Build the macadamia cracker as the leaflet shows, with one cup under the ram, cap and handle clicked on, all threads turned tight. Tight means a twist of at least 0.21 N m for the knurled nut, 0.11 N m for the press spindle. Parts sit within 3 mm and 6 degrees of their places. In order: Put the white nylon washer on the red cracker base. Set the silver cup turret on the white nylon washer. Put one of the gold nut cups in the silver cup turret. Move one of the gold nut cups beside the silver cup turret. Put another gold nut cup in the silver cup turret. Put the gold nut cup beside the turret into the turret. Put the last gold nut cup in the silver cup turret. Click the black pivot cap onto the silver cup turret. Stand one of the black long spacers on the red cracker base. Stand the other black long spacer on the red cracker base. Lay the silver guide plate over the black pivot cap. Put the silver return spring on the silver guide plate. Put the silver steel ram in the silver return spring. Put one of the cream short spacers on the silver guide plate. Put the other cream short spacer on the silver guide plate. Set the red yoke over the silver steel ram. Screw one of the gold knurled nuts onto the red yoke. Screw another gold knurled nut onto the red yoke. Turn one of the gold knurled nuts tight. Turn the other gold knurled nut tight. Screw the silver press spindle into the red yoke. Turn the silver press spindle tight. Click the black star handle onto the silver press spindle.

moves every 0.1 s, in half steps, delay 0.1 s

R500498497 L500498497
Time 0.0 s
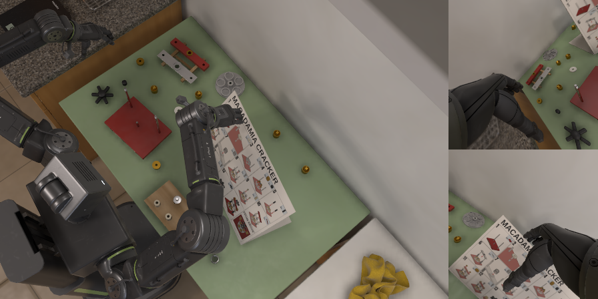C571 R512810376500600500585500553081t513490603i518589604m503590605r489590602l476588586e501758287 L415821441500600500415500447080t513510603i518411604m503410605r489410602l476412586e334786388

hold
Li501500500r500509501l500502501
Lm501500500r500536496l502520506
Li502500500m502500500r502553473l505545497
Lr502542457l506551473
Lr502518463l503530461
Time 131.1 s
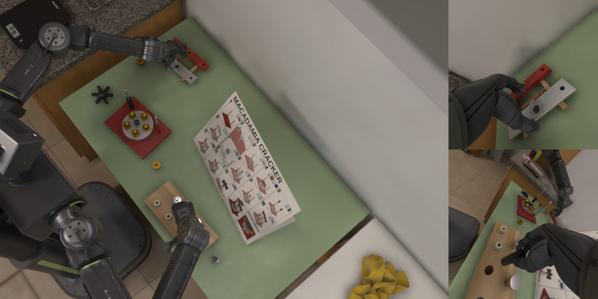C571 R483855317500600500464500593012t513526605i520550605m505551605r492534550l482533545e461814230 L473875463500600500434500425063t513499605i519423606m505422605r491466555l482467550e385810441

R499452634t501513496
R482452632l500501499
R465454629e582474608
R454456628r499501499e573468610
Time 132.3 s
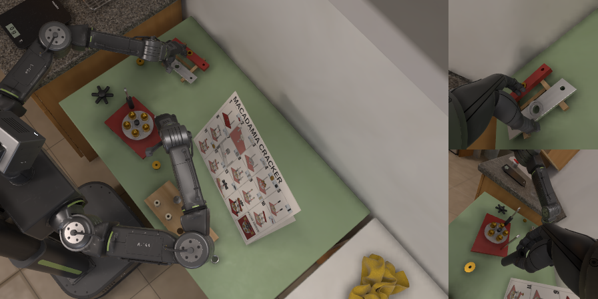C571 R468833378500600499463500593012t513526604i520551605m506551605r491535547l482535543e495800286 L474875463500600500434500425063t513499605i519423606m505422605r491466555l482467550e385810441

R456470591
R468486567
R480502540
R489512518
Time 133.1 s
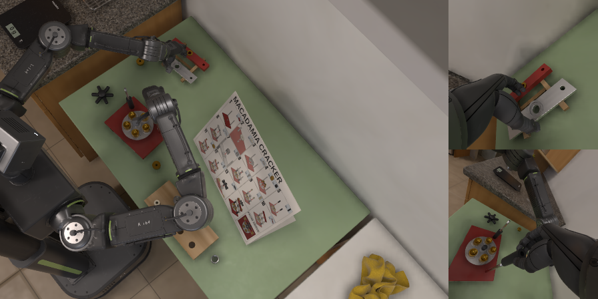C571 R459830396500600500463500593012t513526604i520551605m506551605r491535547l482535543e494796306 L473875463500600500433500425063t513499605i519423606m505422605r491466555l482467550e384810441

hold
hold
R500500497
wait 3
R500500497502502499500
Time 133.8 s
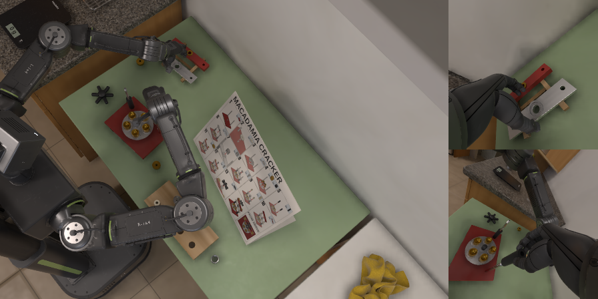C571 R459830396500600500463500593012t513526604i520551605m506551605r491535547l482535543e494796305 L473875463500600500433500425063t513499605i519423606m505422605r491466555l482467550e384810441

R502502496504502499500
R502506496
R499508496e502504493
R498510497e500500500
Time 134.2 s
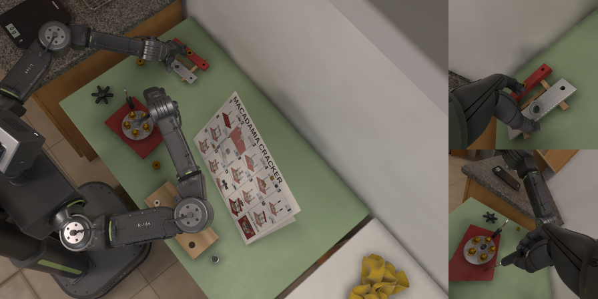C571 R460830396500600502464498593012t513526604i520551605m506551605r491535547l482535543e494796304 L473875463500600500433500425063t513499605i519423606m505422605r491466555l482467550e384810441

R499512498
R499510498
R499508498
hold
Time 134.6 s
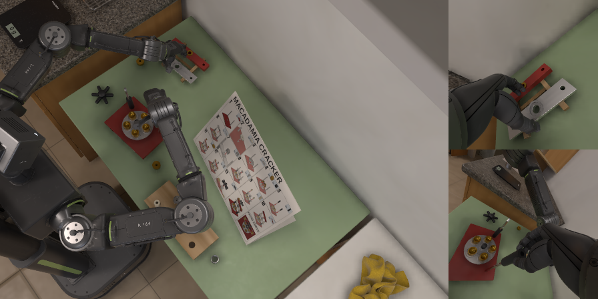C571 R460832396500600502464498593012t513526604i520551605m506551605r491535547l482535543e494796304 L473875463500600500433500425063t513499605i519423606m505422605r491466555l482467550e384810441

R499502498
hold
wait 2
R497506500
R497514500498500501500
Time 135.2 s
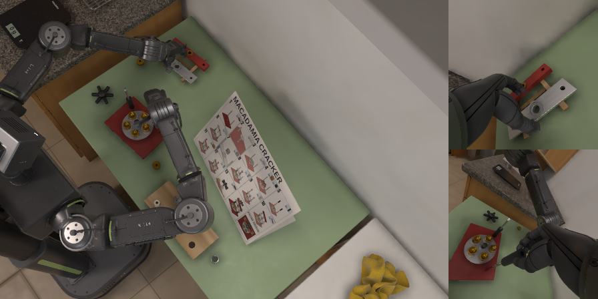C571 R460833396500600502464498593012t513526604i520551605m506551605r491535547l482535543e494797304 L473875463500600500433500425063t513499605i519423606m505422605r491466555l482467550e384810441

R497518500
R497518500
R497512500
hold
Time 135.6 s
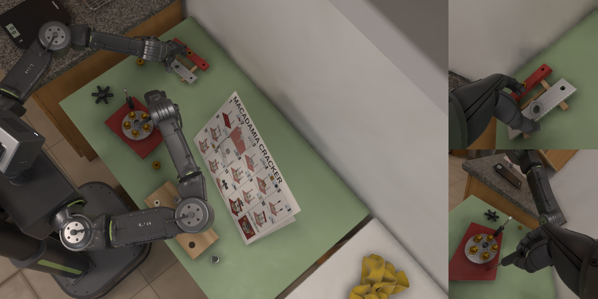C571 R460836396499600501464498593012t513526604i520551605m506551605r491535547l482535543e494798304 L473875463500600500433500425063t513499605i519423606m505422605r491466555l482467550e384810441

hold
hold
R499512498t501516495i499492497m499492497r500501500 L499510498t500499500i501501500m500503500
R499526498t502517494i499491497m499491497 L498520497t500497500i501504500m500505500
R499548498 L498532497m500505500
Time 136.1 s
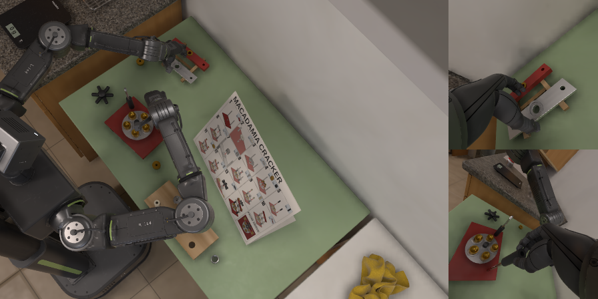C571 R460837396499600501464498593012t513526604i520550605m505551605r491536547l482535543e495798304 L473876463500600500434500425063t513498605i520423606m505423605r491466555l482467550e385810441

R499562498500500503500t502517494 L498536497t500497500i500504500m500505500
R500564500496500511500t501512496i499494498m500494497 L499534498t500497500i500504500m500505500
R503560500491498522500e505540504 L499526498i500504500m500505500
R506550501487498532500 L499520498t499497500i500504500m500505500
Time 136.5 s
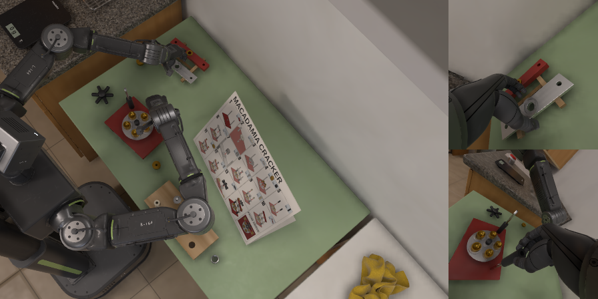C571 R460845396498600501464498593011t513526604i521550605m505550606r491536547l482535543e495803304 L473881463500600500433500425053t513495605i520428606m505430605r491466555l482467550e385813440

R504546499486498538500 L498512497t499497500i500505500m500505500
R504546499484500542500 Lm500505500
R503546500484500542500t501514496i498493498m500493498 Lt500497500i500505500m500505500
R504548502485500539500t501516495i498492497m500492497 Lt500497500i500505500m500505500
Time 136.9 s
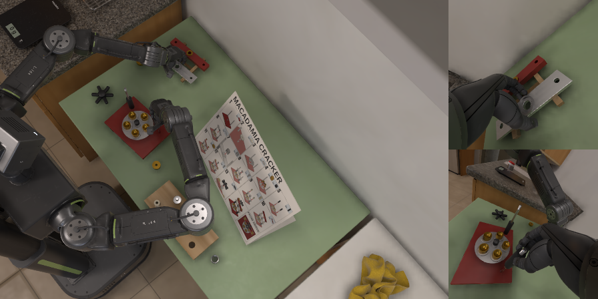C571 R460854396478597493463498593012t513526604i521550605m505551605r491536547l482535543e496810305 L473884463500600500434500425044t512492605i520434606m505436605r491466555l482467550e386814440

R503550500487500532500t502518494i498491497 Lt500496500i500506500m500505500
R502558499490500523500 Lt500496500i500506500m500499500
R500560497m499491497 Lt500495500i500506500m500498500
R499552498e496528508 Lt500495500
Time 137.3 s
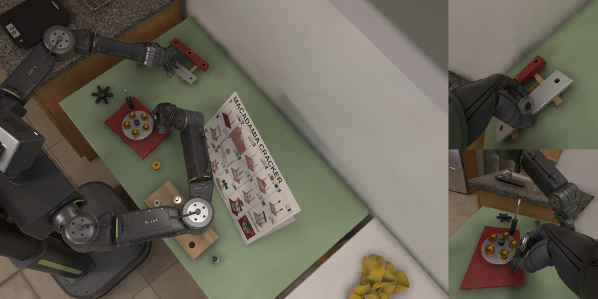C571 R460862396460590485463499593012t513526604i521550605m505551605r491536547l482535543e495819308 L474884463500600500434500425035t512488605i520440606m505440606r491466555l482467550e386814440

R499538498e498516507 Lt500496499i499503499m500504499
R499522498 Lt501489498i499507498m500507498r500500498l500500498
Lt501483496i498510497m500509497l501500498
Lt502482496i499510497r500500498
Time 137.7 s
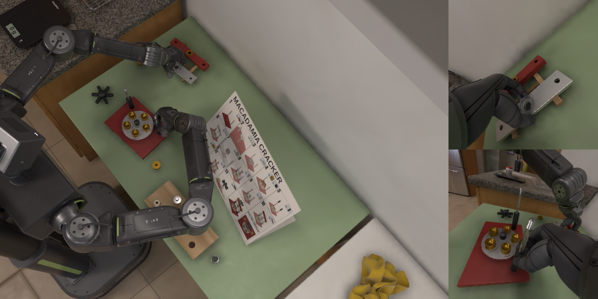C571 R460869396458589485463499593011t513526604i521550605m504551605r491536547l482535543e495823308 L473884463500600500434500425032t512486605i520441606m505441605r491466555l482467550e386815440

R498502497500500500500 Lt502481496i499512497m499509498r500500498l501499498
Lr500500498
Lr500500498l500500498
Li498511497r500500498l500500498
hold
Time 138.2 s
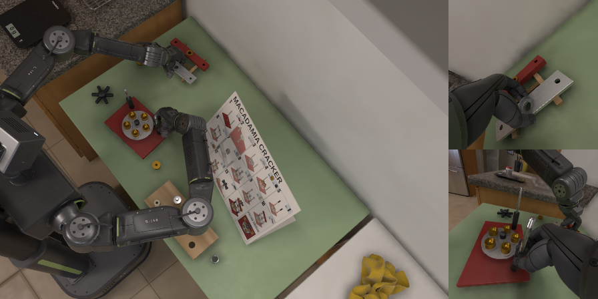C571 R460869396458589485463498593011t513526604i521550605m504551605r491536547l482535543e495823308 L473884463500600500433500425031t512486604i520442605m505442605r492466551l482467546e386815440

Lr500500498l500500498
R499500498
Lm500508497r500499498l500499498
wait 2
Rt500509497i499495498m500496498 L497478492
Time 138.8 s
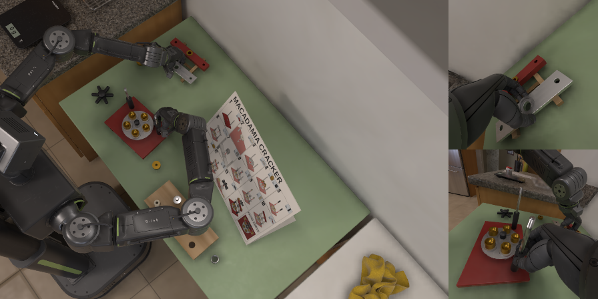C571 R461869396458589485463498593011t513526604i521550605m504551605r491536547l482535543e495823308 L473884463500600500433500425031t512486604i520442605m505442605r492465548l482466543e386815440

R499498498t499500500i500499500m500499500 L494458485r500499499l500499500
R500496500t500499500i500501500m500501500 L480436460e480452510
R504490499t500499500i500502500m500502500 L468424434
R519472505t500498500i500502500m500503500 L455418411
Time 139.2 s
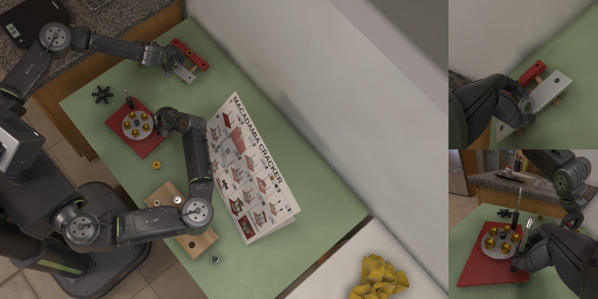C571 R461869396458589485463499593015t513524605i521552606m504551605r491536547l482535543e495823308 L472878460500600500434500425031t513486604i520442605m505442605r492464547l482465543e384812441

R537452509t500498500i500502500m500503500 L448418399501502502500
R550438497500502497500t500492500i500509499m500508500r500498502l500500501 L446420396
R555438470499506496500t500488500i499515499m501513500r500498503l500498505 L446422393e470446503
R557458429498510491500t500484500i499517500m501517500r500499506l500499503 L447420394498502501500e476446498
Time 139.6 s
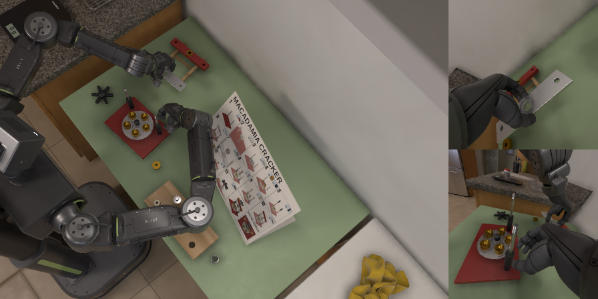C571 R467862397458589485464499593026t513519605i521558605m504558605r491535548l482535544e495821309 L464865444501600501433501426031t513486604i520442605m505442605r492464547l482465543e377802443

R557480394498514487500t500489500i499511500 L446418393e482430489
R558496371498516484500r500500504l500500501 L446418393e487410477
R556504362498516484500l500500502 L447418394e493386460
R556506359498518484500 L448420399500502503500e493382450
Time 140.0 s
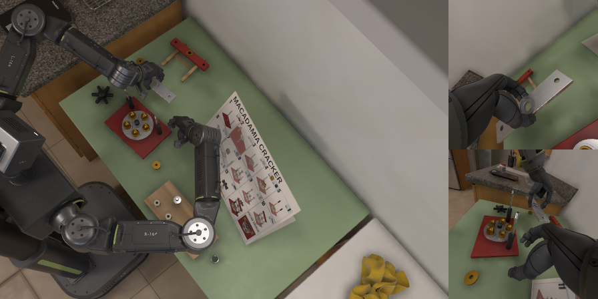C571 R477858381464592487471502596053t513506605i520572605m505572605r491534554l481534547e496817294 L456852427501600501432501426031t513486604i520442605m505442605r492464547l482465543e373791442

R555510360495520484500r500500501 L451426406t500481496e492386443
R558510361497524482500l501500501 L457452420e497418452
R556512362495526481500 L466480438e503450468
R556516362495530481500 L478504461
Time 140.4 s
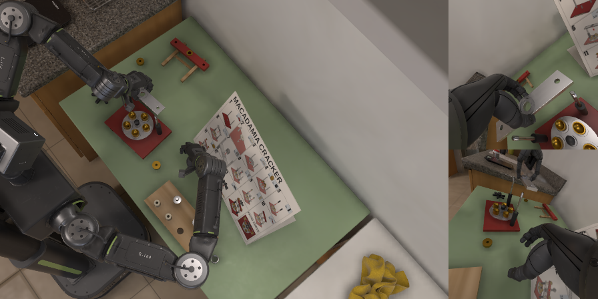C571 R486860359471595491483505598054t513506605i520573605m505572605r491534555l482534549e492815270 L449842412501600501432501427031t511486604i520442605m505442605r492464547l482465543e372773434

R556520362494534479500l500500501 L487516480
R553522362497534480500 L494514492498500501500
R549524360499534478500l500499501 L496508498
R544524359500530480500
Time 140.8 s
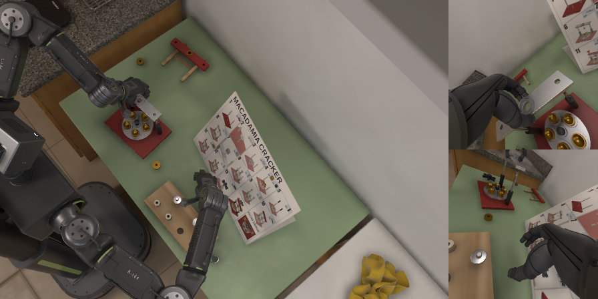C571 R496863337480598494502507600054t513506605i520573605m505572605r491534555l482534550e481814249 L447844409500600500432500427031t511486604i520442605m505442605r492464547l482465543e373771432

R540526357498528481500
R534526356500524483500e401494419 Lt503481496m500509497
R531528356501520484500e401498429
R529528360502518486500e408502442
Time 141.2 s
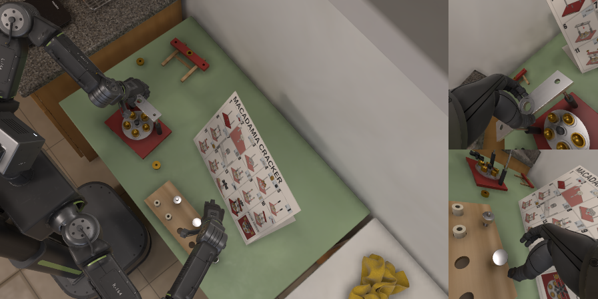C571 R504868314490599497519505598054t513506605i520573605m505572605r491534556l482533550e466812233 L447844409500600500432500427031t512486604i520442605m505442605r492464547l482465543e373771432

R526528365502516486500
R522524380503516488500
R517520400502514489500
R512518430501510492500
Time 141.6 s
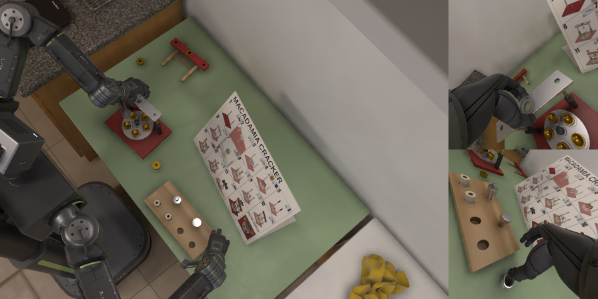C571 R509873292497600500528501596054t513506605i520573605m505572605r491534556l482533550e451813225 L447844409500600500432500427031t512486604i520442605m505442605r492464547l482465543e373771432

R506518458
R503514480
R500506493499502498500
hold
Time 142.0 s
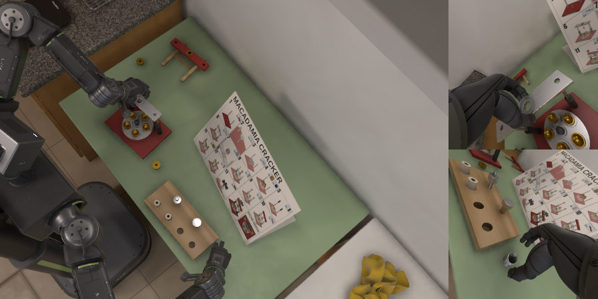C571 R510876285500600500531500595054t513506605i520573605m505572605r491534556l482533550e446813222 L447844409500600500432500427031t512486604i520442605m505442605r492464547l482465543e373771433

R497498500
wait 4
R497498502 L496500501
hold
hold
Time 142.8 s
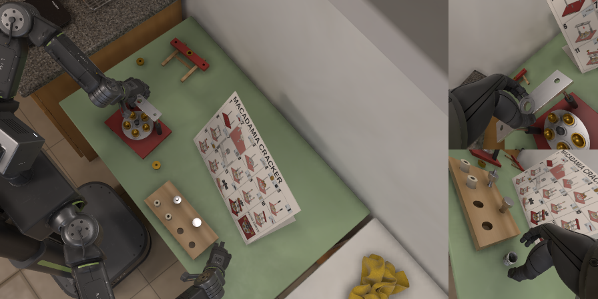C571 R510876285500600500532500595054t513506605i520573605m505572605r491534556l482533550e445813222 L447844409500600500432500427031t512486604i520442605m505442605r492464547l482465543e373771433

hold
L498498501
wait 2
L497498502500502500500
hold
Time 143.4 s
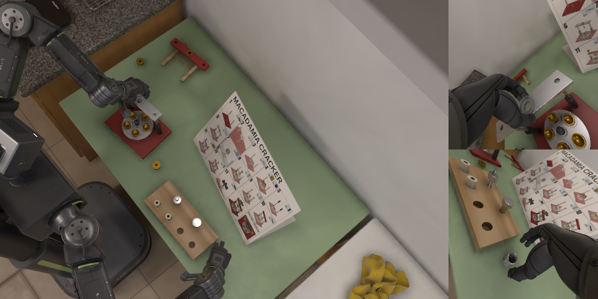C571 R510876285500600500532500595054t513506605i520573605m505572605r491534556l482533550e446813222 L447844409500600500432500427031t512486604i520442605m505442605r492464547l482465543e373771433

L497502502498502501500
L497508500
L497510500
L497512500
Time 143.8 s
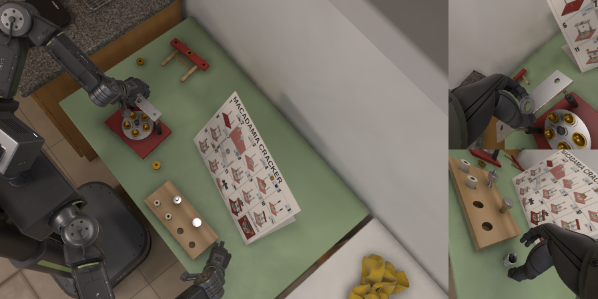C571 R510876285500600500532500595054t513506605i520573605m505572605r491534556l482533550e446813222 L447845409499600500431499428031t512486604i520442605m505442605r492464547l482465543e373772433

L497510500
L497508500
hold
hold
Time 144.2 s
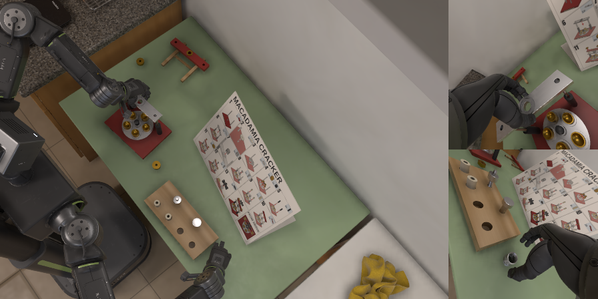C571 R510876285500600500532500595054t513506605i520573605m505572605r491534556l482533550e446813222 L447847409499600499431499428031t512486604i520442605m505442605r492464547l482465543e374773433

hold
L497506500502500499500
L497514500
L496518501503500500500
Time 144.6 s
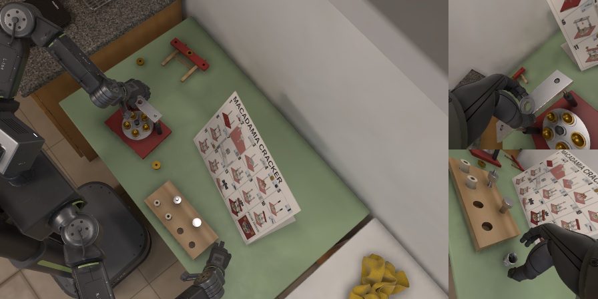C571 R510876285500600500532500595054t513506605i520573605m505572605r491534556l482533550e446813222 L447847409499600500431499428031t512486604i520442605m505442605r492464547l482465543e374773433

L496518501
hold
L497504500
hold
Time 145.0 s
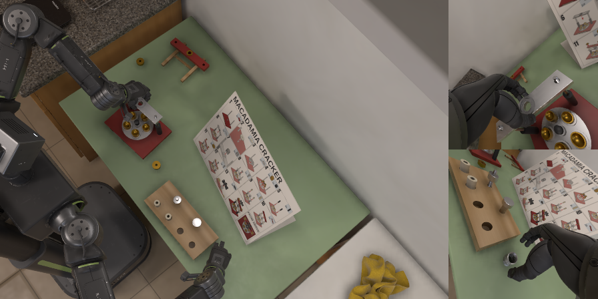C571 R510876285500600500532500595054t513506605i520573605m505572605r491534556l482533550e446813222 L447850409499600501431500428031t512486604i520442605m505442605r492464547l482465543e376775434

hold
R497508500t500502500i500497500m500497500 L497510500
R498520501t500504500i500495500m500495500 L497524500
R498530501i500495500m500495500 L497542500e520518503
R500534503t499504500i500495500m500495500 L497556500e525526503
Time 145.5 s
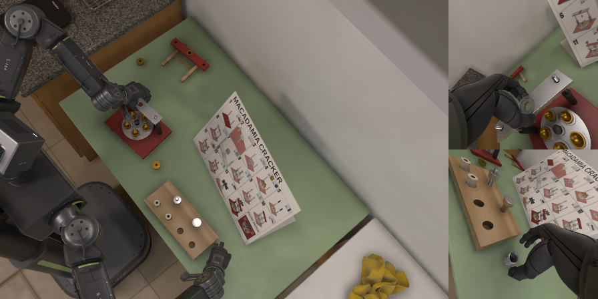C571 R510878285500600500532500595048t513508605i520569605m505569605r491534556l482533550e446813223 L447853409499600501431500428031t512486604i520442605m505442605r492464547l482465543e376775434

R498530501t499504500i500495500m500495500 L497562500e526532505
R498526501t500504500i500495500m500495500 L496560501e527532502
R497518500t500504500i500495500m500495500 L497546500
R497512500t500504500i500495500m500495500 L496532501
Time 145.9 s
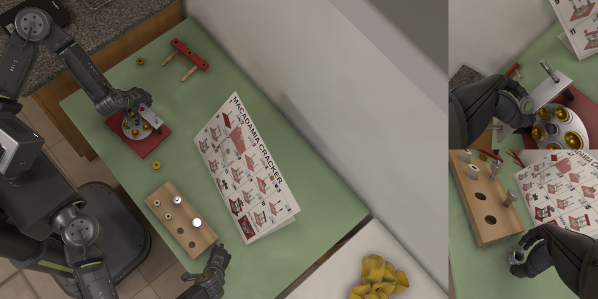C571 R510883286500600500532500595038t513513605i520563605m505563605r491534556l482533550e448814223 L447863409499600501431500428031t512486604i520442605m505442605r492464547l482465543e380780435

Rt500504500i500495500m500495500 L497518500
Rt500505500i500495500m500495500
Rt500505500i500495500m500495500
Rt500505500i500495500m500495500
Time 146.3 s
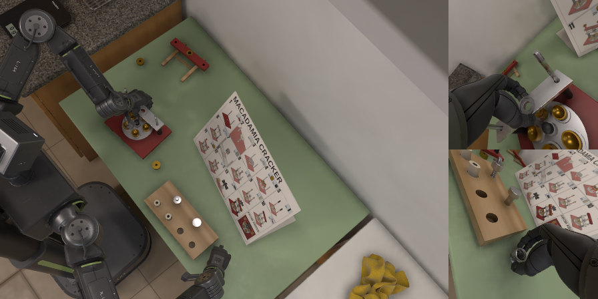C571 R510884286500600500532500595026t513518605i520557605m505556605r491534556l482533550e448814223 L447866409499600501431500428031t512486604i520442605m505442605r492464547l482465543e382782435

Rt500506500i500495500m500495500 Li499510498m499509496
Rt500502500i500499500m500499500
Rt501509497i499496498m500497498r500500499l500500499
Rt501516495i498493497m500494496r500500497l501500498
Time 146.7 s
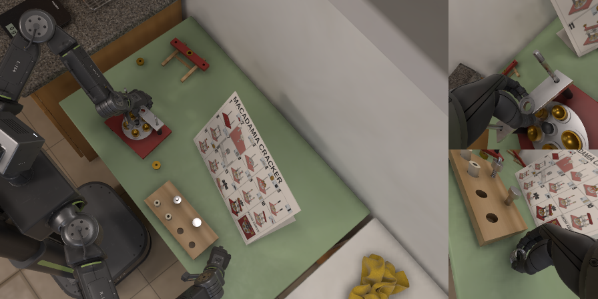C571 R510884286500600500532500595022t513520605i520554606m505554606r491534555l482533550e448814223 L447866409499600501431500428031t512486604i520442606m505442605r492464547l482465543e382782435

R497488502t502519494i498491497m500492496 Lt501490499i500505499m500505499
R496466508t501518495l501501498 L497498500t501500500i500500499m501500500
R493446530500502500500m500492497r500500498l501500498 L497496500t500501500i500499500m500499500
R490434566r500500498l500500498 L497492500t500501500i500498500m500498500
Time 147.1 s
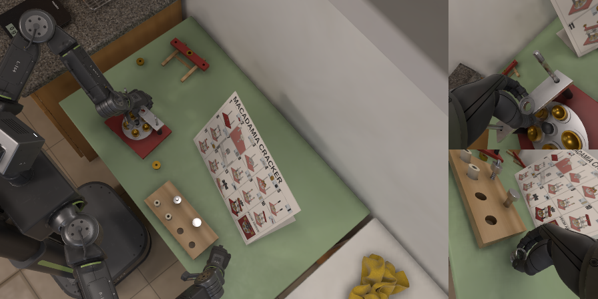C571 R510881286500600500532500595019t513522604i520554605m505553605r492534553l483533548e448813223 L447866409499600501431500428033t512487605i520441605m505442605r492464547l482465543e382782435

R485432599500504500500r500500498l500500498e535496513 L498482504499504498500t500502500i500498500m499498500
R482434622500504500500 L500466510499514498500t500502500i500497500m500498500
R480436633502506499500r500500498l500500498 L503460530499526498500t500506500i500490500m500491500r500500501l500502502
R479440634502506499500 L506466558500536500500t500505500r500502505l500501502
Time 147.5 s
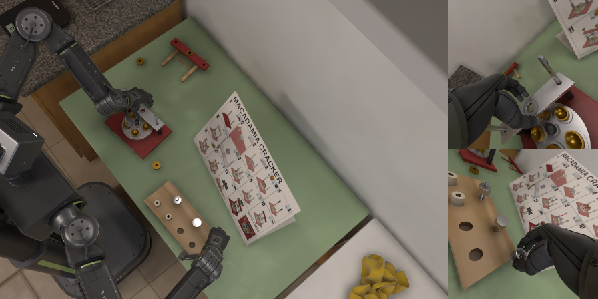C571 R508871302500600499534501594019t513522604i520554605m505554605r492534550l482533545e452812225 L447862410499600500428500430038t512490605i520438606m505439605r492464547l482465543e380781435

R476442637 L505478586500542500500t500502500r500501504l500502505e416516538
R470442636503504500500r500501498l500501499 L497486605499544498500t500499500l500500503e402538547
R466444637503504500500 L483492606499546498500m500499500r500500502l500500502e396558549
R459446634 L469496594500544497500t500498500l501500501e394558543
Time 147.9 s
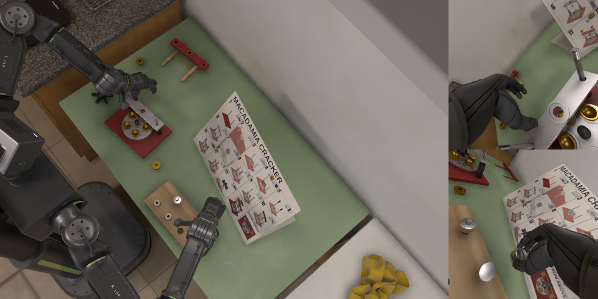C571 R505862323500600500536500593019t513522604i520554605m505554605r492534548l482534544e465812233 L448859423499600500414499449049t512492605i520430606m505431605r492465552l481467547e368782440

R453448633 L462500576500540497500r500500502e404556533
R448450630 L462504559500534497500r500500502l500500501e423546521
R442452629500500500500 L470506540502528499500l500500501
R438454627 L481510525500520500500l500500501
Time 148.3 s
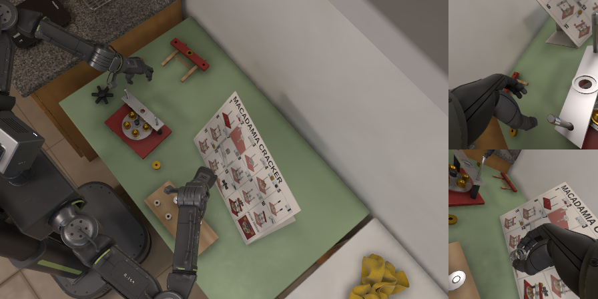C571 R497853345500600500537500593019t513522604i520554605m505554605r492535548l482534543e479813246 L443859435500600500405500469048t512491605i520430606m505431605r492466554l482467548e352791446

R432458625500498500500 L490510513500512500500r500501501
R428458623 Ll500500501
R419460619502496499500e548480639 L497504500
R415460617e536470643
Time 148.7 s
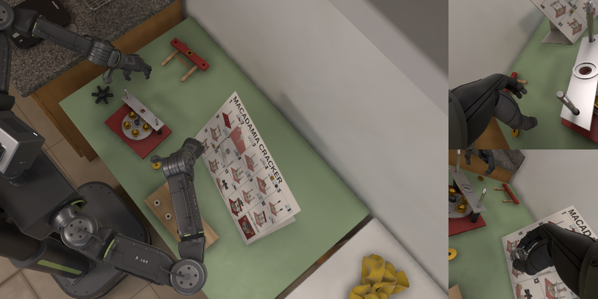C571 R487847366500600499537501593019t513522604i520554605m505554605r492535548l482534543e491812267 L441861438500600500403500476048t512491605i520430606m505431605r492466555l482467550e348794447

R410462613502496499500e522448641
R405464610e508432640
R401464605501496502500e491416637
R398466600501496502500e479420634
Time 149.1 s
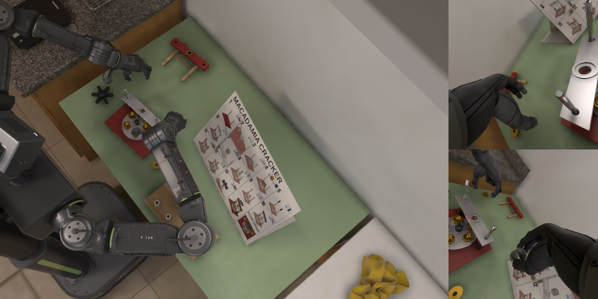C571 R472841384500600499535500594019t513522604i520554605m505554605r492535548l482534543e496805291 L441861438500600500403500476048t512491605i520430606m505431605r492467555l482467550e348794447

R397480599e470438633
R395498597502496499500e460450633
R405532587e458470623
R423566571502496499500e465500602
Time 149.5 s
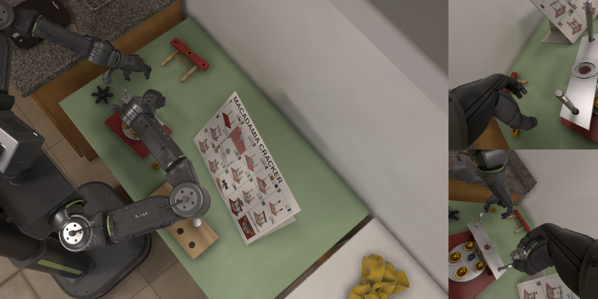C571 R456838401500600499533501594019t513522604i520554605m505554605r492535548l482534543e492793313 L441861438500600500403500476048t512491605i520430606m505431605r492467555l482467550e348794447

R446588548e478526574
R469594526
R484580509
R494560499
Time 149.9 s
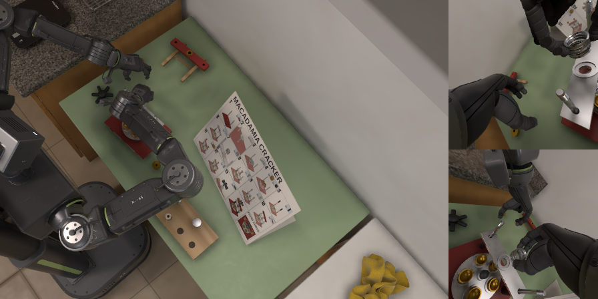C571 R447851409501600499532501595019t513522604i520554605m505554605r492535548l482534543e487794328 L441861438500600500403500476048t512491605i520430606m505431605r492467555l482467550e348794447

R499536496
R500516497
hold
hold
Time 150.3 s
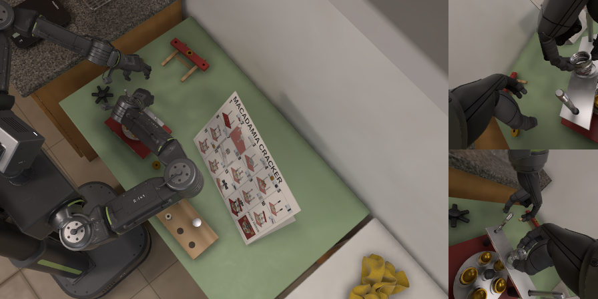C571 R447858409500600500532500595019t513522604i520554605m505554605r492535548l482534543e487799329 L441861438500600500403500476048t512491605i520430606m505431605r492467555l482467550e348794447

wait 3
R501498494
L501498494
hold
hold
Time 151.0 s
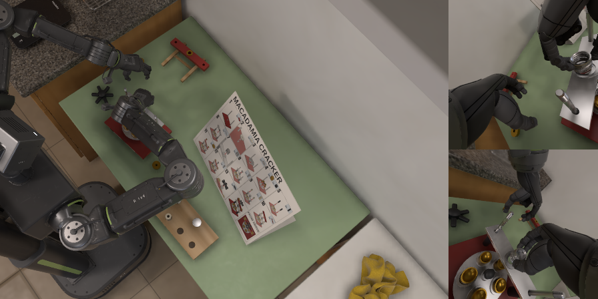C571 R447858409500600500532500595019t513522604i520554605m505554605r492535548l482534543e487799329 L441861438500600500403500476048t512491605i520430606m505431605r492467555l482467550e348794447

R500500497
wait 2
R499500496
R498502494
R498504494
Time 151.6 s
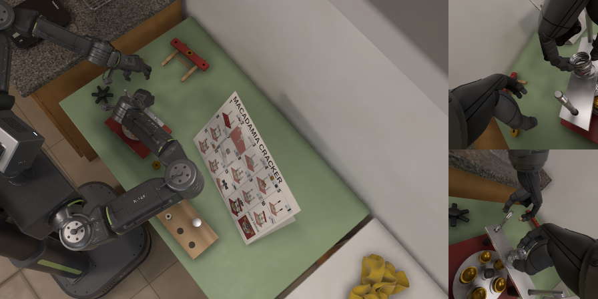C571 R447858409500600500532500595019t513522604i520554605m505554605r492535548l482534543e487799329 L441861438500600500403500476048t512491605i520430606m505431605r492467555l482467550e348794447

R496508495
R498510497
R498512497
R500510497
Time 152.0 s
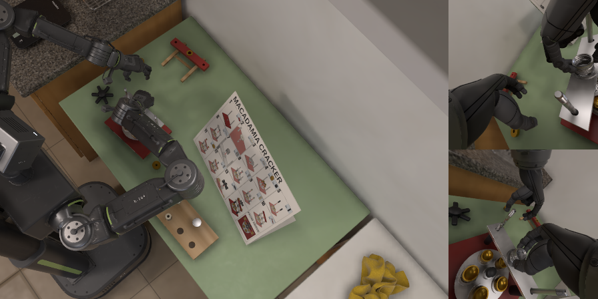C571 R447859408500600500532500595019t513522604i520554605m505554605r492535548l482534543e487800329 L441861438500600500403500476048t512491605i520430606m505431605r492467555l482467550e348794447

R500508497
hold
hold
hold
